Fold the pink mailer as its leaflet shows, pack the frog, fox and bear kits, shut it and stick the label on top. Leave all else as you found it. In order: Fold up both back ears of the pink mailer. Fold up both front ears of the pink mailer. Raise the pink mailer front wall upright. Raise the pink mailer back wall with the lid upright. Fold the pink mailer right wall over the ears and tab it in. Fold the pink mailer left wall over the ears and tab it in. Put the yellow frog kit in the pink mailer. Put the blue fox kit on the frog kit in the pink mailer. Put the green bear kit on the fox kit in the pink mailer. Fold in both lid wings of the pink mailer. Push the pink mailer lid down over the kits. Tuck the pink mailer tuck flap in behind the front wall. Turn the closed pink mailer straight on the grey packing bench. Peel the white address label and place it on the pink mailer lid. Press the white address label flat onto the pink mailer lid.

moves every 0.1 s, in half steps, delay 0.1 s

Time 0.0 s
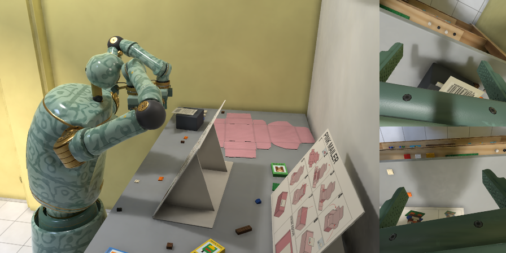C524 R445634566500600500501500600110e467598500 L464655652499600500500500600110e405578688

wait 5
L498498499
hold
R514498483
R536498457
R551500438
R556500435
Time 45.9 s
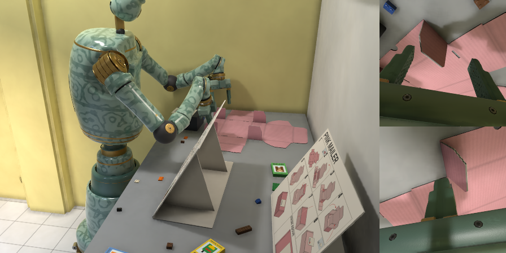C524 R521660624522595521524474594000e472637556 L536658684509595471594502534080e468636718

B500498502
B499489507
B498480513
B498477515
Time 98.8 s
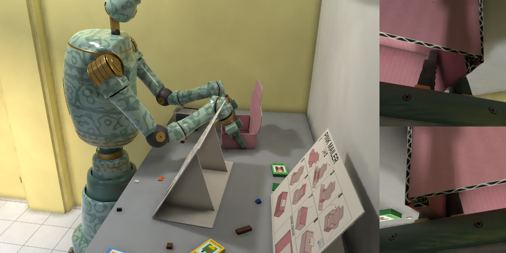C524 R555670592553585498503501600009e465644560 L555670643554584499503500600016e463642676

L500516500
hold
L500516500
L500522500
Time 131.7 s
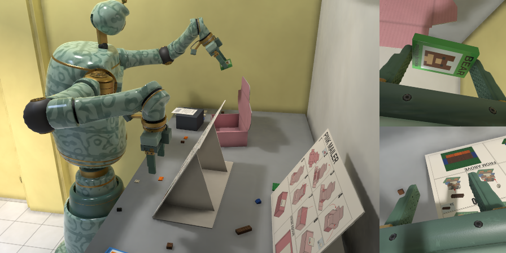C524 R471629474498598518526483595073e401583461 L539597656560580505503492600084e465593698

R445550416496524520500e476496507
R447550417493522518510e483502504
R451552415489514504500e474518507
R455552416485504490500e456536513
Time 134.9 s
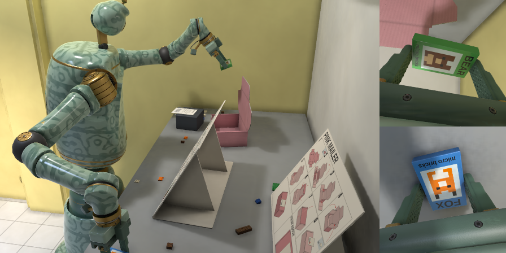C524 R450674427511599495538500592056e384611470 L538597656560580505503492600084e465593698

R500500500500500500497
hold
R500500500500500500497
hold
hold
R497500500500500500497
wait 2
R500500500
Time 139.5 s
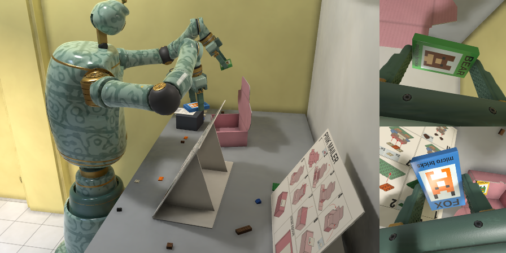C524 R504614564512599508455498589054e479581489 L539597656560580505503492600084e465593698

R518522601483494496500
R525526598481494498500
R533530595484496497500
R540536587491500498500
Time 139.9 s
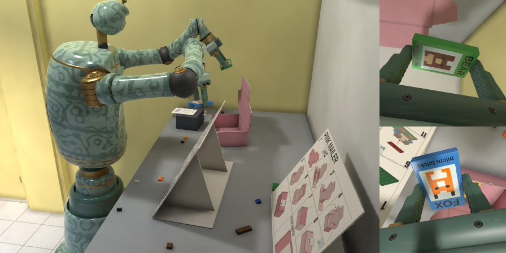C524 R509619585513599495452511587054e492577514 L539597656560580505503492600084e465593698

R541542576500504500500
R547546565506508499500
R553548559508512499500e507558555
R556550551511512499500
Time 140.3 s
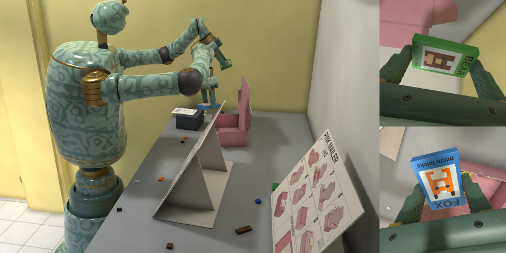C524 R519628602513599493455512589054e496582534 L539597656560580505503492600084e465593698

R560554547513512500500
R561552542510512500500
R561554540510512500500
R561554540511510499500
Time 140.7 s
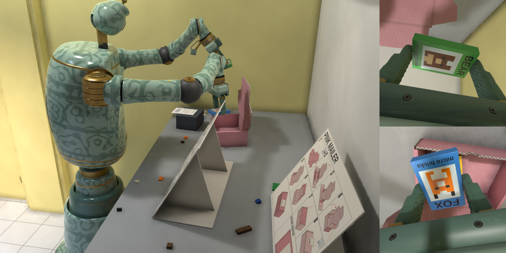C524 R531639612511599499464505593054e496593546 L539597656560580505503492600084e465593698

R559552536508510499500
R539532522506508499500
hold
R504500495503500497500
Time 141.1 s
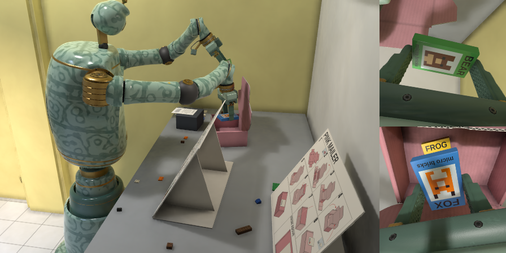C524 R541648619511599503469501595054e493598558 L539598656560580505503492600084e465593698

R501500496
hold
R500504500
R501526498
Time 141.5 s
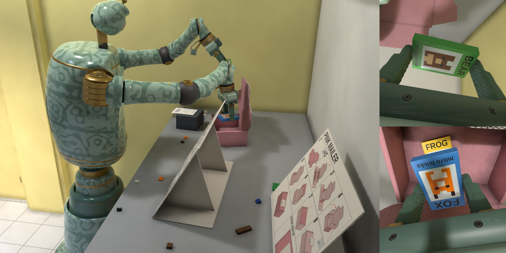C524 R541648619512599504469500595054e493599558 L539597656560580505503492600084e465593698

R504552498
R504564498
R503562500
R503554500
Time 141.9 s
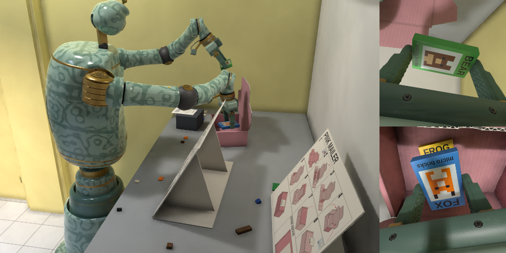C524 R542659618512599503469500595054e492604559 L539597656560580505503492600084e465593698

R501544498
R501534498
R500526500500500500519
R500514500
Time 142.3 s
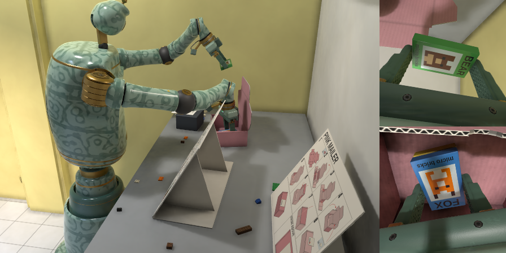C524 R543668618512599503469500595054e490609561 L539597656560580505503492600084e465593698

hold
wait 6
R498496499
hold
hold
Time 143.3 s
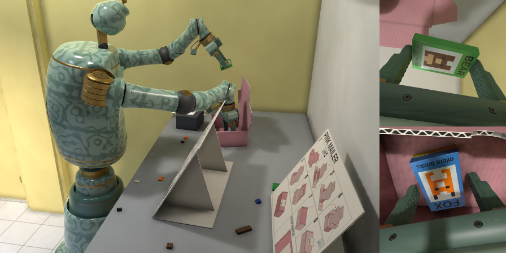C524 R543669618512599503469500595073e490609561 L539597656560580505503492600084e465593698

hold
R494458501
R493416499500500500497
R492394491501496498500
R488394483500490500497
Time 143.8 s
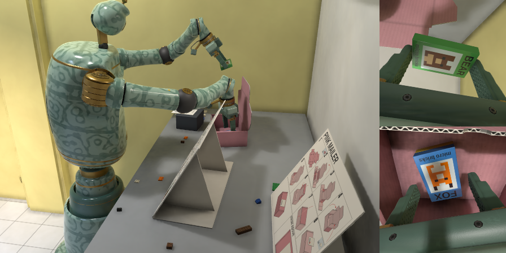C524 R542661618512599503469500595070e491606559 L539597656560580505503492600084e465593699

R485398467500484500500e519450448
R483400458501476498497 L498500499
R482400449501472498500 L496508492500500503500
R484402448500470500497 L496522483498500506500
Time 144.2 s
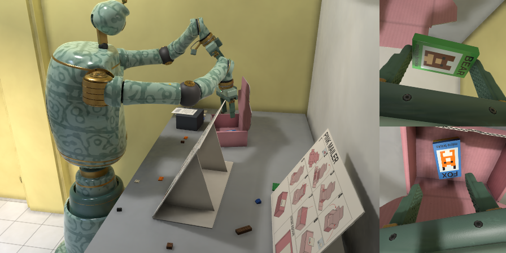C524 R539639612513599506458500591064e495596548 L539598656560580505503492600084e465593699

R499410445500468500500 L494550466497498513500
R518420440501466498497 L491576448495498519500
R551450438501466498500 L490588440495498522500
R577482441501466498497 L488588439494498523500
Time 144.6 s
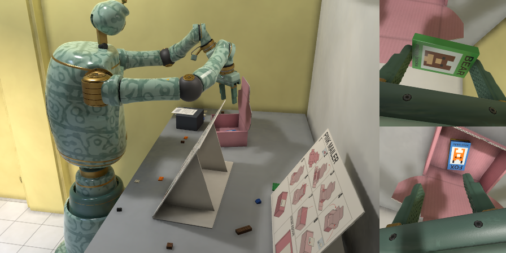C524 R539620601512599510438500579058e496587536 L537608649553585503503494600084e467596695

R592506449501468498500 L492586441494498523500e516534456
R589514454501474498497 L494584441495498522500e514538452
R555514471498484499500 L497578443496496517500
L502570447497496513500
